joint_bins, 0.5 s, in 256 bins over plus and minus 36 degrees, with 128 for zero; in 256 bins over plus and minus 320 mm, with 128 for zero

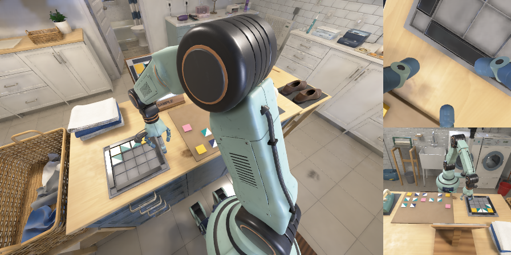R joints -19 19 103 2 62 18, 374 155 69, -25 0 -97, 97 0 -25, 66, tips 0 -41 147, 36 20 146, -36 20 147. Torso joints 222. Base. Camera 41 174 601, 53 -29 -79, -48 -88 0

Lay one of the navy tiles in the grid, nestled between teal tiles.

187 104 166 122 115 70 118 128 128 128 128 128 128 128 128 128 128 128 128 128
